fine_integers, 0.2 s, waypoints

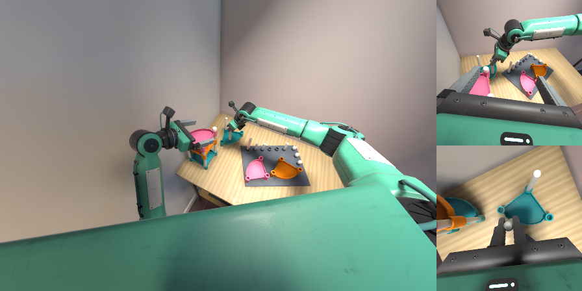R 687 -171 980, 33 26 -91, 64 -77 1, 14. L 493 -1 1215, 46 -77 -44, -86 -51 0, 110. Base. Camera 126 -12 1651, 55 -8 -83, -15 -99 0
68688,-17088,97989,-27696,-10009,-6109,1440,49255,-122,121518,19937,-11380,12482,11000,0,0,0

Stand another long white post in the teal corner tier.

68280,-14171,96968,-27022,-11255,-5958,24,49267,-93,121510,19920,-11373,12496,11000,-1,23,3
